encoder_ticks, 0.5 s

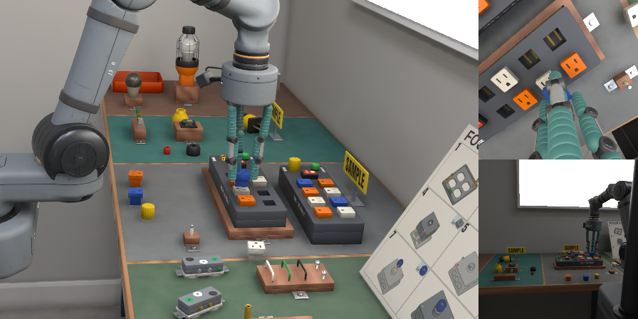R joints 0 -15 12 100 -22 81 -14, 527 93 923, 0 1 -100, 11 -99 -1, 33. Torso joints 621. Base. Camera 229 -1182 1425, 21 91 -34, 98 -20 7
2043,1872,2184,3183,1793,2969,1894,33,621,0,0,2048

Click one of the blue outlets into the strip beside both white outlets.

2005,1928,2220,3131,1788,2986,2122,21,621,0,0,2048
